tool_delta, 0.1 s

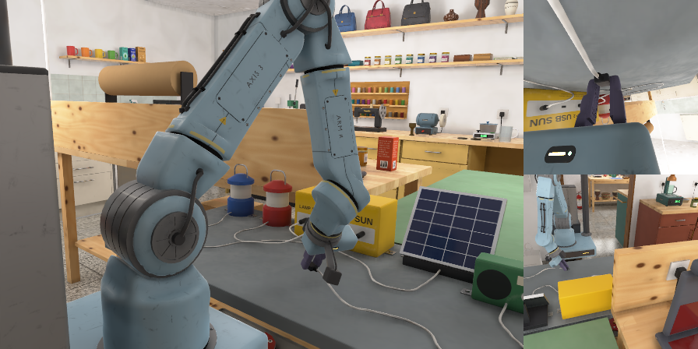R 101 330 782, -21 85 48, -92 -1 -39, 17. Base. Camera 379, 0 18 98, 100 -2 0

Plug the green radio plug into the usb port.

R472473499509500515483
